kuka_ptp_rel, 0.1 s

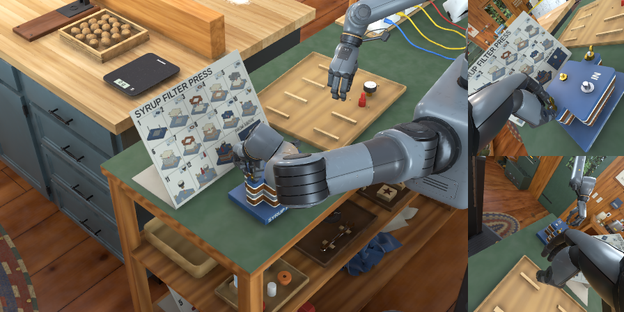R joints 103 92 -107 122 138 -53 -68, 464 -222 181, 0 0 -100, -9 100 0, 30, tips 17 24 123, 26 70 124, 6 70 125, -13 40 67. L joints 83 91 -108 133 46 -28 52, 520 175 128, 1 1 -100, -84 54 0, 15, tips 22 -31 124, 25 -61 126, 6 -64 123, -13 -40 65. Torso joints 710. Base. Camera -221 1238 1294, 46 -61 -65, -81 -58 -3

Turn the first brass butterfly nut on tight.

R: PTP_REL {A1 -0.07, A2 -0.09, A3 0.01, A4 -0.17, A5 0.08, A6 -0.03, A7 -0.11}
R: GRIP(29.8)
L: PTP_REL {A1 2.29, A2 -0.45, A3 -1.57, A4 -0.87, A5 6.92, A6 1.98, A7 -8.98}
L: GRIP(0.5)
